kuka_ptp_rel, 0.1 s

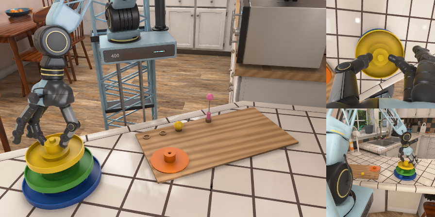R joints -10 37 -41 112 52 26 48, 698 -276 975, 29 -17 -94, -41 -91 4, 40, tips 0 -33 175, 30 94 176, 0 30 177, -30 95 176. Torso joints 528. Camera 1390 -89 1455, -84 17 -51, 21 98 -2

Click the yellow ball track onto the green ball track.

PTP_REL {A1 0.20, A2 0.18, A3 0.29, A4 -0.04, A5 0.22, A6 -0.20, A7 -0.16}
GRIP(25.6)
